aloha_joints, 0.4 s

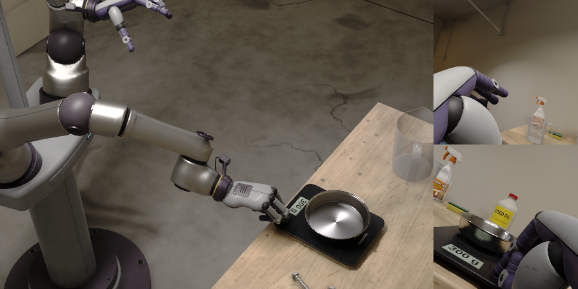R joints -8 55 68 37 -23 -43, 813 -183 29, 63 8 -77, 77 -15 62, 0, tips 24 49 89, 22 52 137, 6 36 99, -11 31 89. L joints -66 -6 138 77 -78 -19, 358 101 283, 84 -36 -41, -54 -66 -53, 106, tips 17 12 136, 28 -115 137, 5 -116 138, -18 -116 134. Camera 1087 -1272 1342, -27 67 -69, 94 35 -3
[-1.157, -0.107, 2.404, 1.341, -1.364, -0.323, 1.00, 0.017, 0.012, 0.136, 0.028, -0.115, 0.137, 0.005, -0.116, 0.138, -0.018, -0.116, 0.134, -0.136, 0.954, 1.180, 0.649, -0.407, -0.750, 0.00, 0.024, 0.049, 0.089, 0.022, 0.052, 0.137, 0.006, 0.036, 0.099, -0.011, 0.031, 0.089]

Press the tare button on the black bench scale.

[-1.157, -0.107, 2.404, 1.341, -1.364, -0.323, 1.00, 0.017, 0.012, 0.136, 0.028, -0.115, 0.137, 0.006, -0.116, 0.138, -0.018, -0.116, 0.134, -0.136, 0.952, 1.168, 0.675, -0.394, -0.780, 0.00, 0.023, 0.049, 0.088, 0.022, 0.051, 0.137, 0.005, 0.036, 0.099, -0.011, 0.030, 0.089]
